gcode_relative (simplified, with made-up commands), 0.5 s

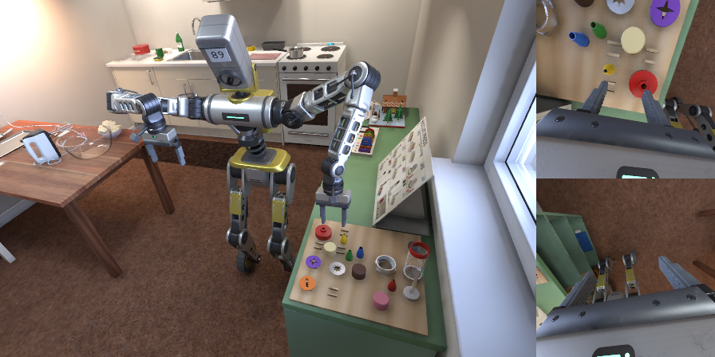R 373 -155 306, 0 0 -100, 0 -100 0, 110. L 304 427 79, 18 7 -98, -3 -100 -8, 60. Base. Camera 1057 537 831, -74 -34 -59, -35 93 -10

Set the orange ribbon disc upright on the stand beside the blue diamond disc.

T2 G91 G1 X117.6 Y-20.1 Z1.3 A-2.5 B-12.4 C0.9 S60.4
